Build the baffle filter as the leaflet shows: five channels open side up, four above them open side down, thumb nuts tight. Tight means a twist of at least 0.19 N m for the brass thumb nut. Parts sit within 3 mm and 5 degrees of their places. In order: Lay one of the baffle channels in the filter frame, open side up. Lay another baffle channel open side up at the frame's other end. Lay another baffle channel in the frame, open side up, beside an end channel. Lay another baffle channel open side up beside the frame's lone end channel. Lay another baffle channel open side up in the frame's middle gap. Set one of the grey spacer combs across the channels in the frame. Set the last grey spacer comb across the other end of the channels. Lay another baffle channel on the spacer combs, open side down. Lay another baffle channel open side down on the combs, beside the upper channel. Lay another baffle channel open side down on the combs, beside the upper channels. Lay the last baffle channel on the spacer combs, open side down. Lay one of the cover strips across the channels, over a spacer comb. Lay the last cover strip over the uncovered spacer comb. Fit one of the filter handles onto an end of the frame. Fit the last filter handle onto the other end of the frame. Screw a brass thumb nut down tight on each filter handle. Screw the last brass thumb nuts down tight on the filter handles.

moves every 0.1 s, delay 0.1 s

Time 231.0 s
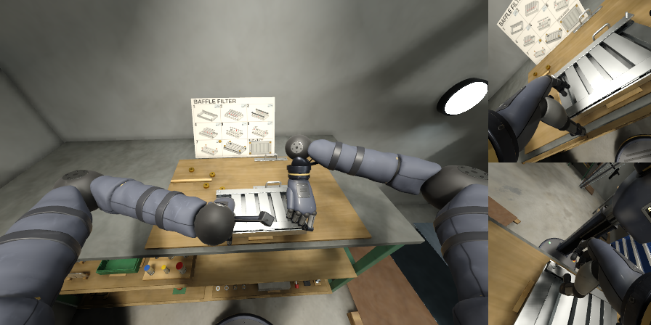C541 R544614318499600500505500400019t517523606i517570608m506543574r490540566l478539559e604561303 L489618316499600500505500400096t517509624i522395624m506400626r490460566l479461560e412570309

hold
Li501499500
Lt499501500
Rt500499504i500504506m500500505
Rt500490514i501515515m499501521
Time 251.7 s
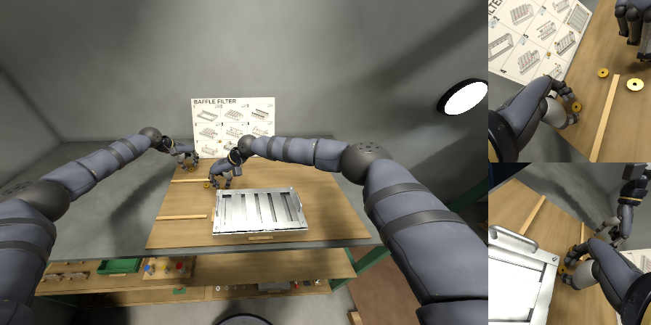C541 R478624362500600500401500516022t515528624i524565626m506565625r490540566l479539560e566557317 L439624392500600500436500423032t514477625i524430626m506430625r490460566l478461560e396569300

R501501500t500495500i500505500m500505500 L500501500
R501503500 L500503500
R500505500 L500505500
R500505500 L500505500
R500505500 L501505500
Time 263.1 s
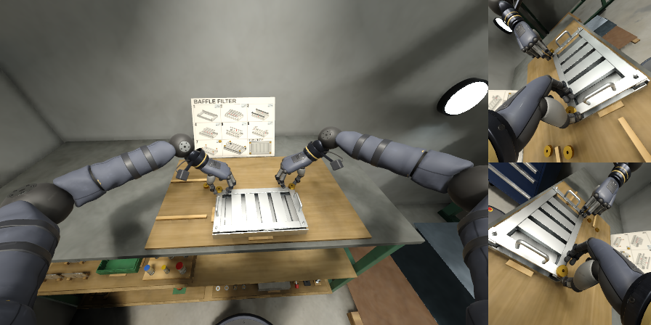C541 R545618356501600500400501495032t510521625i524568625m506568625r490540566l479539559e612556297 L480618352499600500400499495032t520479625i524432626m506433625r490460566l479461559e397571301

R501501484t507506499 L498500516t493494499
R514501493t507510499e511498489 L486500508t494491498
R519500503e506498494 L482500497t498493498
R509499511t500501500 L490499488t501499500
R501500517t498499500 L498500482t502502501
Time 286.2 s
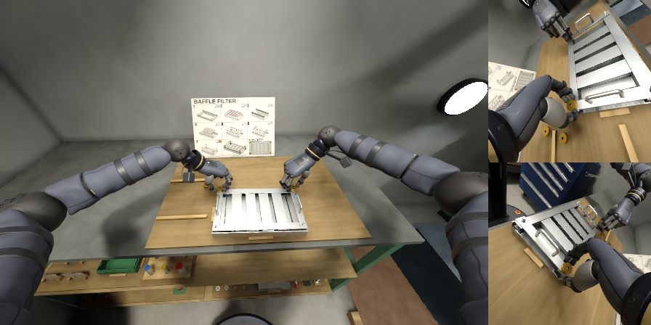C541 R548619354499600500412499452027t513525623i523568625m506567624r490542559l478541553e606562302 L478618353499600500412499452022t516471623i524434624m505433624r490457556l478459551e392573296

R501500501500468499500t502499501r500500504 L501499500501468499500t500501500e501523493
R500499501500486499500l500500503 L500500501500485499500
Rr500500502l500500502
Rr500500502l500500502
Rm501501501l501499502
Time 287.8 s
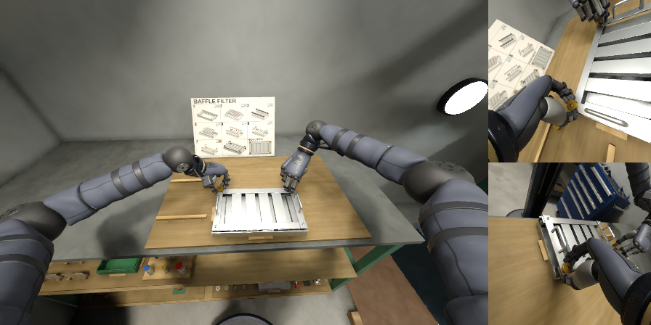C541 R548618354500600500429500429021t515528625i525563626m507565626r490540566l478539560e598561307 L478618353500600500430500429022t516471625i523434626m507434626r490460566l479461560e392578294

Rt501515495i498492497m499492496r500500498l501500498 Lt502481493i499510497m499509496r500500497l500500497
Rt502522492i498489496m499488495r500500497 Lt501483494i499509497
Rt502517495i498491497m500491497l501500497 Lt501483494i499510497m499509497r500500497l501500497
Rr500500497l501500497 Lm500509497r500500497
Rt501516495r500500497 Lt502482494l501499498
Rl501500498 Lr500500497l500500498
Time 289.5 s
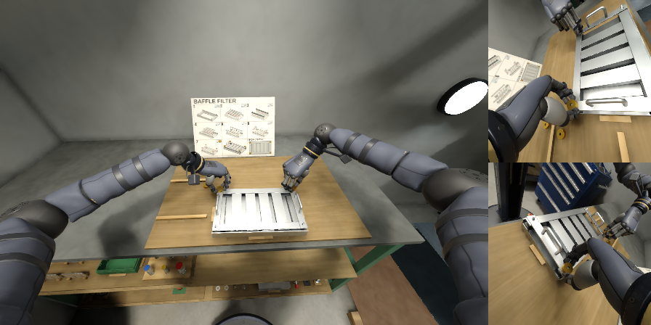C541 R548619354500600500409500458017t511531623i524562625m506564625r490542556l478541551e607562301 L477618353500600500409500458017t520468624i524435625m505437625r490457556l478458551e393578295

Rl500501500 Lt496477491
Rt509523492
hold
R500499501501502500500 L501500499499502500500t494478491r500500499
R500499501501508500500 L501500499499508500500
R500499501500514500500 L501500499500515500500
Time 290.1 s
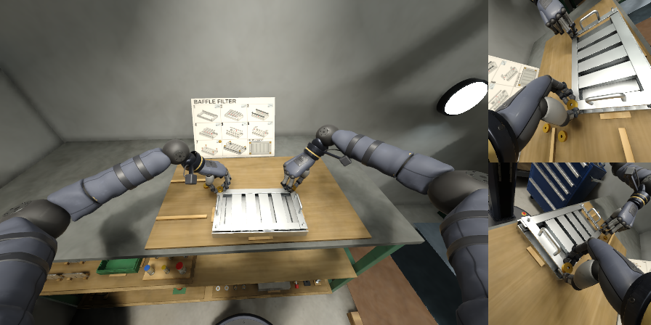C541 R548619354501600500407500462017t511531623i524562625m506564625r490543556l478542551e609562299 L478619353500600500407500462016t520467624i524435625m505437624r490457556l478458551e394578296

R500499501500517501500t511523492i497488496 L501500499500517500500
R500499501501518501500e514497488 L501500499500518500500t492478492
R500499500501518500500 L501500499500518500500
R500499500500517500500t513523492 L501499499500516500500t490478491m501508497
L501500499500510500500
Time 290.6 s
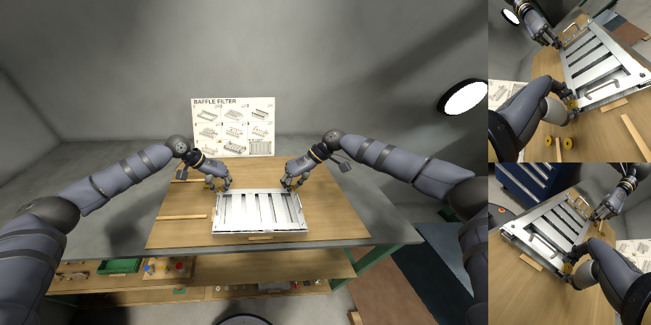C541 R548619354500600500400500491016t509531623i524561625m506564625r490543556l478542551e615561294 L478619353500600500400500492016t521467624i524435625m505438624r490457556l478458551e398579299

R501499501500504500500t515524491
Lt489478491
hold
R500499501501503500500 L501500499499503500500t488478491
R500499501501509500500t516524491i497487495m499487495 L501500499499509501500
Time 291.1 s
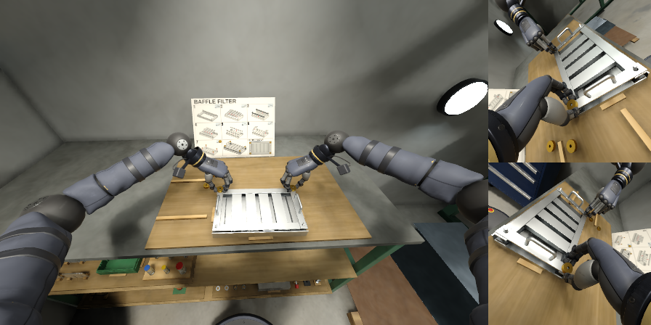C541 R548619354500600499400500497016t510531623i525562625m506564625r490543556l478542551e615561293 L478619353500600500400500497016t521467624i524435625m505438624r490457556l478458551e399579299

R500499501500515500500 L501500499500515501500t487478491
R501499500500517500500e510493490 L501500499500517500500
R501499500501518500500t517524491 L501500499500518500500
R501499501501518500500 L501500498500518500500
R501499501500517500500t508524491 L501500497499517501500
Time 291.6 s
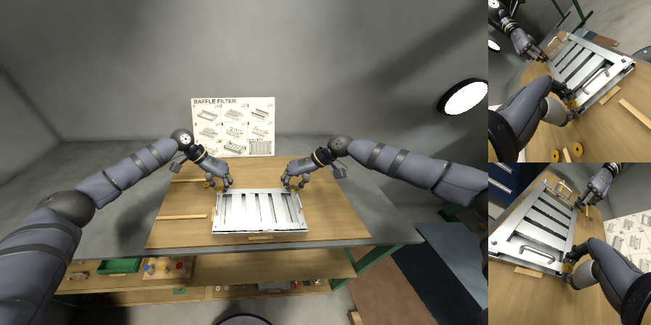C541 R548619354500600500403500523014t522533623i525560625m506564625r490543556l478542551e620559289 L478618353501600501403500524013t508466623i524435625m505440624r490457556l478458551e405578303

R503499502t497515494m500485493 L499499497499510501500t506485495i498515495
R504499502501504500500t490508497i498491497m500486494 Lt514487496i498515496m500507497
L497500498500501501500
hold
Rt491507498i498490497m499486495 Lt513489497i498515495m500508497
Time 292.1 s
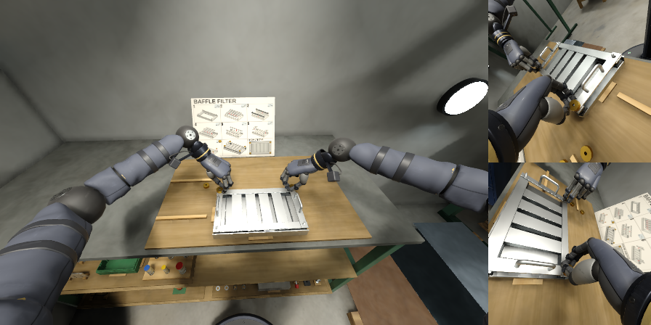C541 R547618354499600500406499535000t528548618i523557624m506562625r490543556l478542551e621558288 L479618353501600501407501536000t504453618i524437626m506443623r490457556l478458551e408578305

R500500500500500500500 L500500500500500500500
Rm499485494 Li498516495
Rt491509496i499489496m500485493 Lt511489496i497515495m500509496
Rm500486494 Lt510489496
Li497514495m499510496
R500500500500500500500t492510496m499486494 L500500500500500500500t510488496
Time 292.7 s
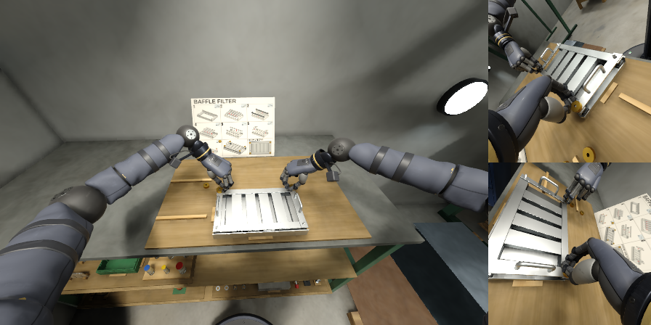C541 R546618354498600500406499535000t527548619i524555625m506560626r490543556l478542551e620558288 L480617353502600501407502536000t507452619i524440626m507443624r490457556l478458551e408578305

hold
Rm500487494 Lt510488495i497514495
Rt493509495
Ri497490496m500487494
Rt493505496i498492497m499489494r499500501 Lt509492496i498511496m500508496r500500501
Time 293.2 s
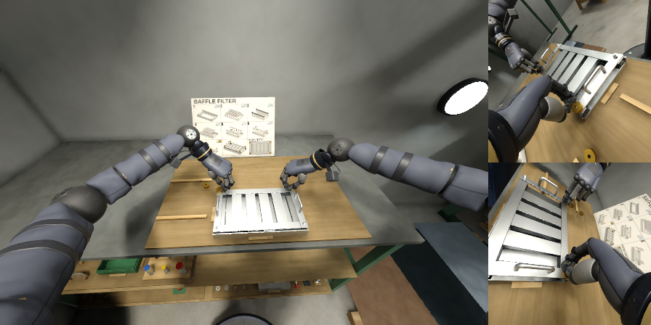C541 R546618354498600500406498535000t526548619i523556625m507557625r490543556l478542551e620558288 L480617353503600501407502537000t508451619i523442625m506442625r490457556l478458551e408578305

Rt493493501i499502500m499498497r500499502l500500502 Lt507506501i500502499m500500499r500500503l501501503
Rt491479504i501513502m500508500r500499505l501497505 Lt505521504i501492500m500490501r500502507l501503505
Rt491476504i501516502m500512500r500498505l501497507 Lt505526504i500490500m500487501r500503508l500502504
Rt489474505m500513501r500499504l501498506 Lt505528505i500488500r500502506l500501503
Rt488477505m499507501 Lt508524504i500494500r500501504l500500502
Rt489483503i500501499m499502500r500500502 Lt508516503m500499500
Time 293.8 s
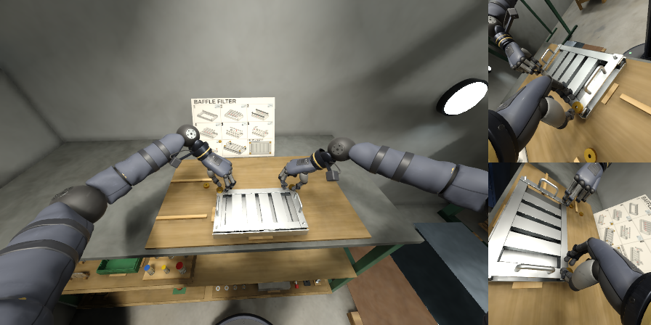C541 R546618354498600500406498535029t518526622i524571627m507569625r490541562l479539558e621558288 L480617354502600501407502536029t512475623i523431625m506430626r490460564l478461556e408578306

Rt497496501i500499499r500500502l500500501 Lt503502501l500500502
Rt502504500r500500502 Lt499494500
Rt504507500r500500502 Ll500500502
R502500500500489498500t503506500 L498501499499488502500t498494500m500501499
R506501502500469498500e486515514 L495503499499467503500l501500501
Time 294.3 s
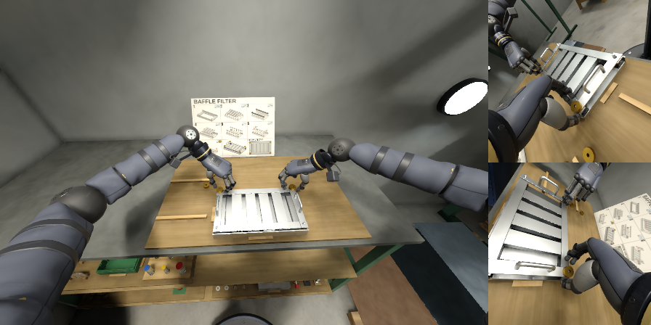C541 R546618354499600500406499533033t514522624i524570626m506570625r490541565l478539559e620559289 L480617353502600501406501534033t515478624i524430625m506429626r490460566l478461559e407578305

R506501503500455499500i500499499r500499501e476518523 L493504499499454501500t500498500
R502501501500452500500e469510529 L495502498500452499500
R499499501500453500500i500499500 L499500498500453499500
R500499500500453500500 L501499498500454500500e490514486
R500500500499457500500e464495525 L501499499500458500500e501524490
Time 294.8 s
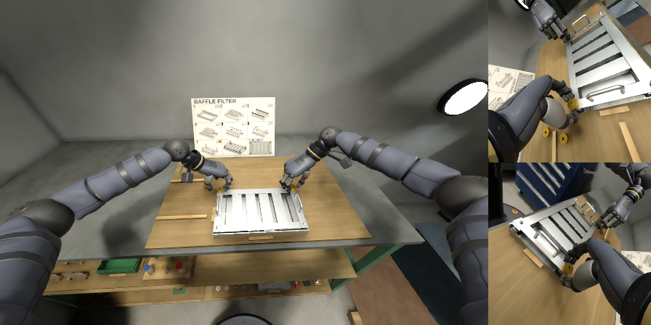C541 R548618355500600500411500454031t515524624i524569625m506570625r490540566l478539559e604564303 L478619353499600500411499454030t515476624i524430625m506430625r490460566l479461559e394581294

R500500500499474499500 L501499501501474499500
L500499501
hold
hold
hold
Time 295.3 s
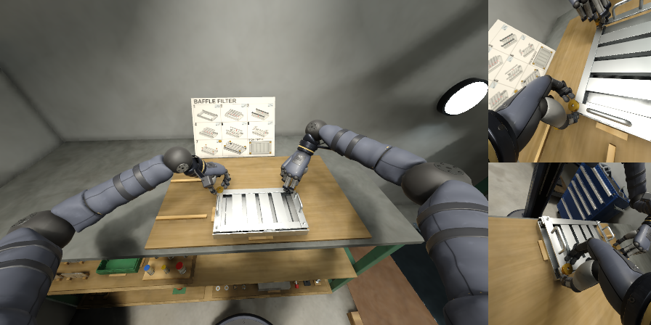C541 R548618355500600500430500429031t515524624i524569626m506570625r490540566l478539559e598562307 L478618353500600501430501429030t515476624i524430625m506430625r490460566l479461559e394585293

R500500501i500499500
R499500502500499500500t500504500i500495500m500496500 L500500498499499500500t500496500i500504500m500504500
R499500502500498500500 L500500497499498500500
Ri500494500m500496500 L500500497500498500500t500496500i500504500m500504500
Rt500503500i500497500m500495500 Lt500496500i500504500m500504500
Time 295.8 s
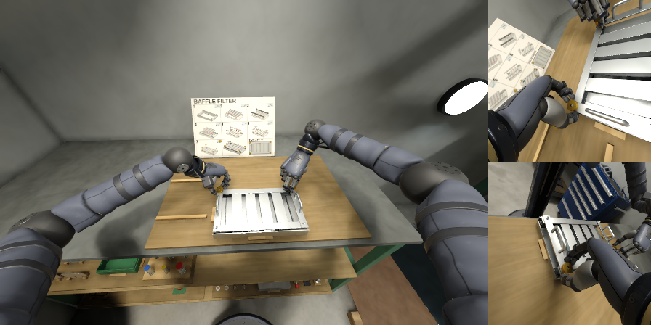C541 R548618355500600500431500428024t515527624i524565626m506566625r490540566l478539559e597562307 L478618352500600500431500428024t515472624i524434625m506434625r490460566l479461559e394585293

Rt500503500i500499499 Lt500496500i500504500m500499500
Rt500503500i500500499m500495500 L500500500t500496500i500499500
Rt500504499i499495499m500498499 Lt500497499i500502499m500503499
R500500501501501500500t501513496i499490498m500494497r500500498l501500498 L500500500500501500500t501487496i499507498m500508498r500499498l500500498
R501500501500507500500t502517495i498488497m500492496r500500497 L500500500500507500500t502479492i498513496m499512496r500500497
R501500500500513500500t501517494l501501497 L500500500500514500500t502476491i498514496m499513495l501500497
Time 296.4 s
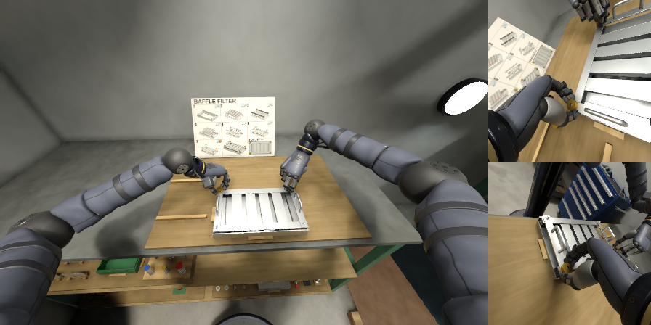C541 R548618355500600500430500429019t515530624i524564626m506564625r490540565l479539559e598562307 L478618352500600500430500429019t515469624i524435625m506435625r490460565l479461559e394584293

R501500500500516500500t502519494i498488496m499490496r500500497 L500500500500517500500r500500497
R500500501500517500500t503521493i498487496m499489495r500500497l501500498 L500500500500517500500r500500497l501500498
R500499501500518501500t505522493i498487496m499488495l500500498e516497489 L500499500500517500500r500500497l500500498
R500499500501517501500t506522492r500500497l500500498 L501499500500516500500t499478492r500500497l500500498
R500499501501510500500t508522492l500500498 L501500499500510500500
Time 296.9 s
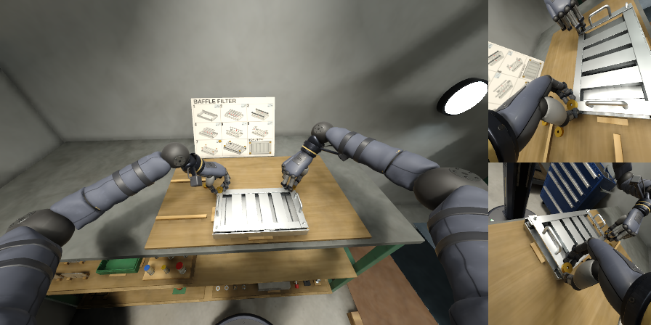C541 R548619355500600499412500453017t511531623i525562625m506563625r490540561l479540555e606562302 L477618352500600500412500453016t519468624i524436625m505437625r490460561l479461555e394583294

R500499501500504500500 Lt495478491m501509496r500499497l500499498
Rr500501498l500501498
hold
R500499501501501500500t511522492i496487495r500501498l500501498 L501499499500501500500t494478491r499499498l500499498
R500499501501506500500 L501500499500506500500
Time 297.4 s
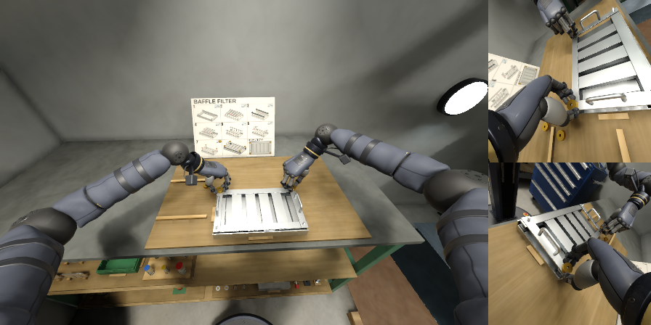C541 R548619355500600499409500458016t511531623i525562625m506563625r490541558l478541552e606562301 L477618352500600500409500458016t520468624i524436625m505437624r490459557l479459552e395583294

R500499501501511500500 L501500499500510500500t493478492
R500499501501513500500t512522492r499501499l500501499 L501499499499512500500t492478492r500498499l500499499
R500499501500513500500 L501500498499513500500
R500499502500514500500 L501500498500514500500t490478491
R499499502501513500500t513523492r500502499 L499500500500512500500
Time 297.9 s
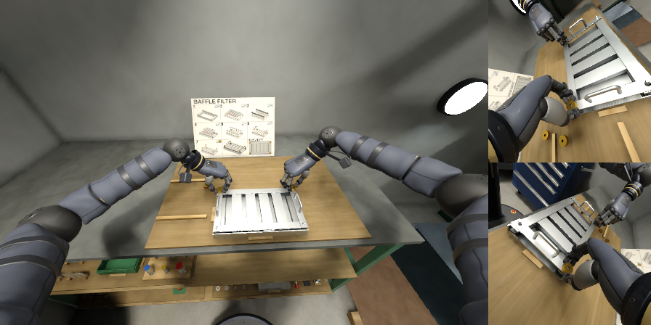C541 R548619355501600499403500478017t512531624i524561625m506564625r490542556l478542551e611562298 L478618352500600500402500478016t520468624i524438625m506436625r490457556l478458551e397583296

R500500503501508501500 L499500501500508500500
R500500502
R500499501500502500500 Lt489478491i498510497m501511496
hold
hold
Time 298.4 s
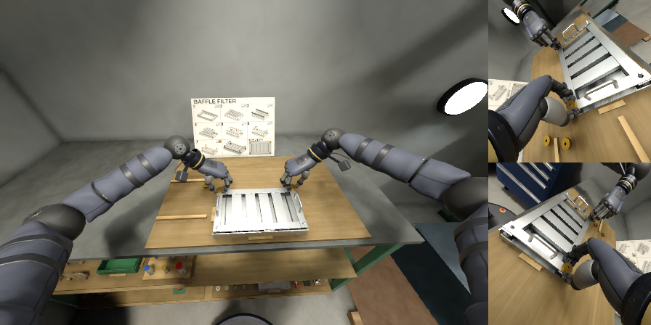C541 R548618355500600500401500485017t513530624i524562625m506563625r490543555l478542551e612563296 L478618352500600500401500485016t519468624i524437625m506436625r490457556l478458551e398583297

hold
hold
R500500501500506500500 L500500500500506500500
R500500501500511500500t512523491 L500500500500511500500t491478491
R500500501500513500500 L500500500500513500500
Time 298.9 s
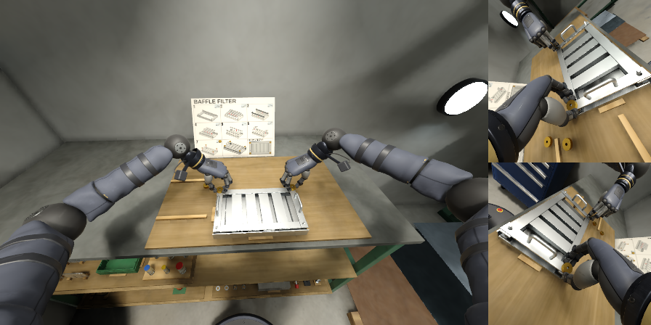C541 R548619355500600499400500492017t515530624i524562625m506563625r490543555l478542551e614562295 L478618352500600500400500492017t517468624i523437625m506435625r490457556l478458551e399583298

R500500502501513500500e508494493 L500500501500513500500
R500500502501509500500t506523492 L500500502500509500500
Rt499520493i498489496m500487494
Rt494515495
hold
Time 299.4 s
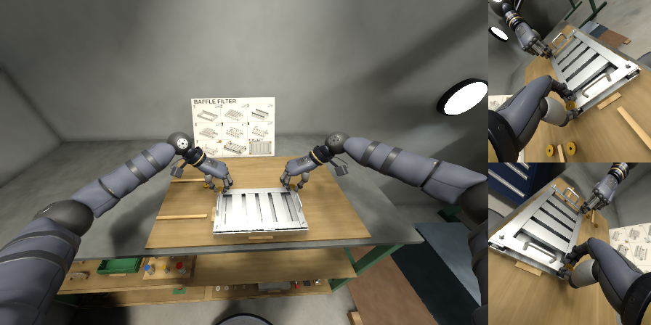C541 R548619355500600500400500504010t524535623i523558624m505563625r490543555l478542551e616561293 L478618352500600500400500504016t517468624i523438625m507435625r490457556l478458551e401583299

R500501501500500500500t493515494m500487494
hold
Rt492516494i499492497 Lt490478491i499508497
hold
R500500501t491516494i499493498
Rt490516494
hold
Rt489517493i499494498
Rt492516494 Lt493479492
Rt495508498i499497499m500494498 Lt495490497i500504499m500506498
Rt501500500i500501500m501500500 Lt500501500i500499500m500500501
Rt500498500i500502500m500502500 Lt500502500i500498500m500498500
Rt500497500i500503500m500503500 Lt499503500i499497500m500497500
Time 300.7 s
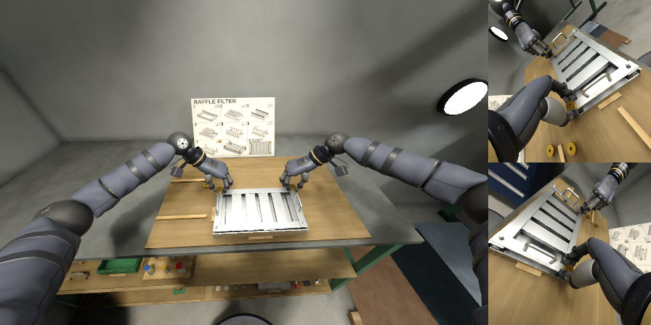C541 R548619354500600500400500504014t524533623i524559625m506564625r490543555l478542551e616561293 L478618352500600500400500504020t518470624i524437625m507434626r490457556l478458551e401583299

Rt499496500i500504500m500504500 Lt498503500i500497500m500496499
Rt496494500i500508500m500505500r500498502l500499502 Lt499503500i500497500m500496500
R500501500t493493501i500509500m501503500r500499504l500499503 Li500497500m500498500
Rt493495501i500506501r500498507l501498506 Lt500503500i500498500r500501501l500501501
Rl500499504 L500500499t499502500m500501500r500501502
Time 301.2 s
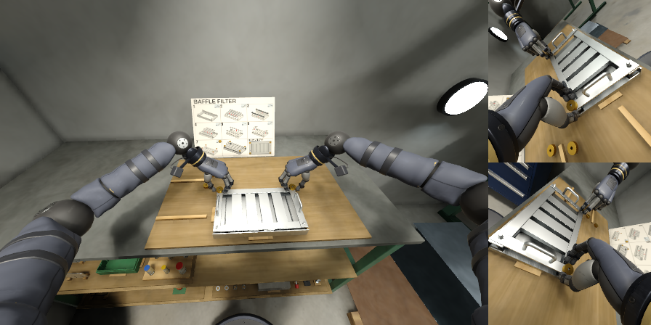C541 R548619354500600500400500504029t518525624i524569625m506569625r490542559l478541554e616561293 L477618352500600500400500504028t517474624i524432625m507429626r490457556l478458551e401583299

Rt497499500r500500504 Lt499502500i500499500r500502506l501502505
Rt498500500r500500502l500500502 Lr500501505l501501504
Rr500500502 Lt499501500r500501503l501502506
Lr500502503
Rr500500502l501500502 Lr500502503l500501504
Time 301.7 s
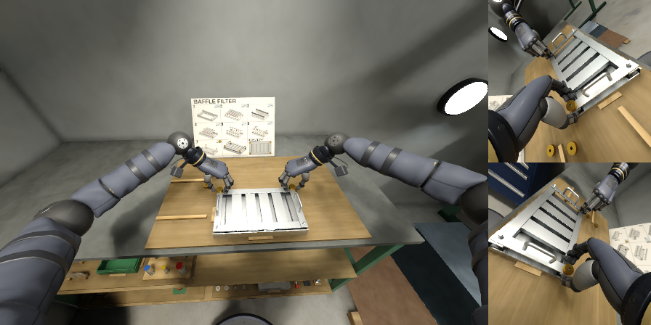C541 R548619354500600500400500504030t515524624i524569626m506569625r490541564l478540558e616561293 L478618352500600500400500504030t515475624i524431625m507430626r490460562l479461557e401583299

Rr500499501 Lr500501503l500500502
Rr500499501
Rr500499501l500499501 Lr500499501
Lr500499501
Lr500499501
hold
Lr500500501
L501499500
hold
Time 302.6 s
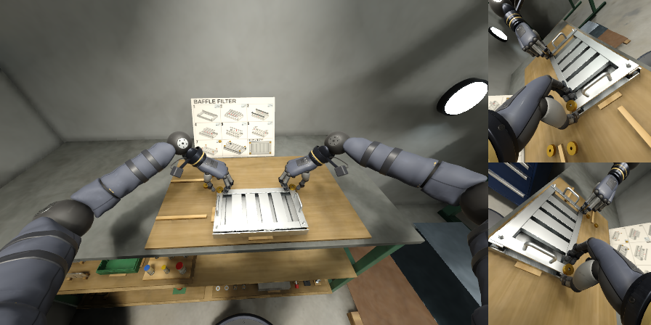C541 R548619354500600500400500504030t515524624i524569626m506569625r490540566l478539560e616561293 L478618352500600500400500504030t515476624i524431625m507430626r490460566l479461559e401583299

hold
hold
R501498501
R502497503 L500499500
hold
R500499501 L500498500
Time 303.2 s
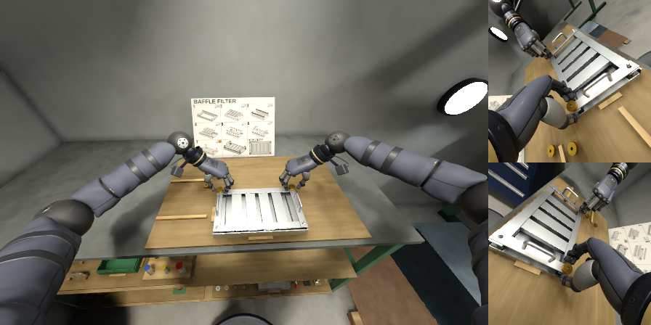C541 R548618355500600500400500504030t515524624i524569626m506569625r490540566l478539560e616561293 L478618352500600500400500504030t515476624i524431625m507430626r490460566l479461559e401583299

R500499500
R500497500 L500497499
R500492500 L500492499
R497487500500501500500 L497486501500499500500
R484484505500506500500 L484482505500497500500
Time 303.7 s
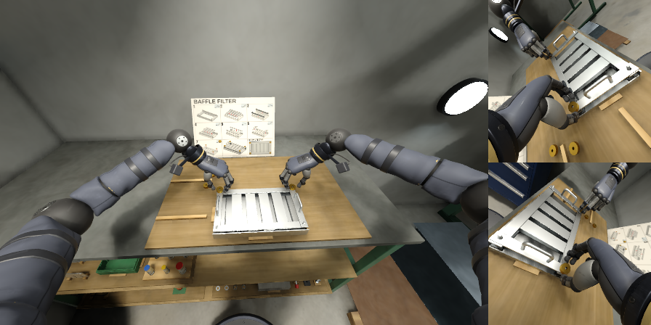C541 R548615355500600500400500504030t515524624i524569626m506569625r490540566l478539560e616560293 L477615352500600500400500504030t515476624i524431625m507430626r490460566l479461559e401582300

R469486510500511500500 L470481508499494500500
R456494514500514500500e479492520 L456486512499492500500
R449501517500516500500e474493522 L448491515500490500500
R447505518501517500500e469493524 L446493515500490500500
R447506518501518500500 L446494515500490500500
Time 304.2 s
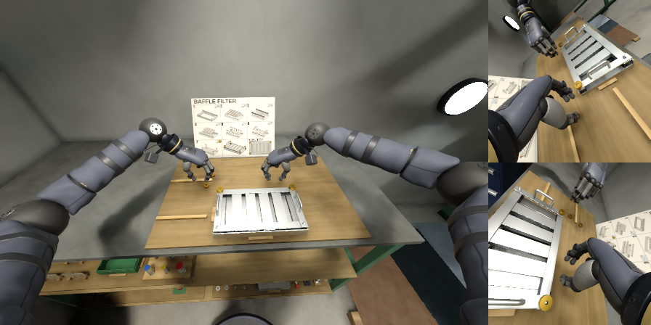C541 R525613363500600500405500530030t515524624i524569626m506569625r490540566l478539560e604556303 L454608359500600500401500489030t515476624i524431625m507430626r490460566l479461559e391577293

R448506518501518500500 L449495514500490501500
R447506518501518500500 L452495514500490501500
R447507518501518500500e452491521 L460497512500492500500
R447507518501517500500e449492518 L468499509500494500500e493494495
R448508518501517500500e446497515 L478500505500496501500
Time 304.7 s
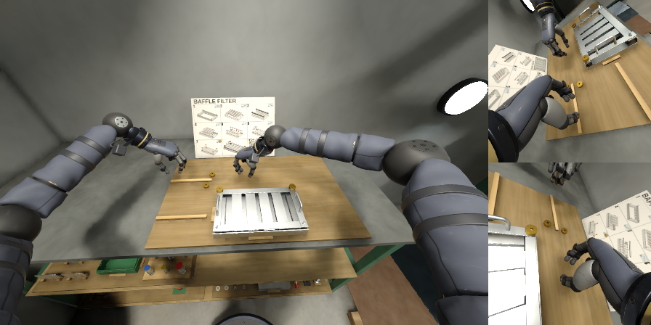C541 R496616373501600500419501559030t515524624i524569626m506569625r490540566l478539560e580552314 L431605365500600500404500473030t515476624i524431625m507430626r490460566l479461559e385573289

R449511517501518501500e444499511 L488500503
R450513517501517501500 L495500501500499500500
R454513516501515500500
R462511513501513500500
R470509510501511500500e461517496 L501500500
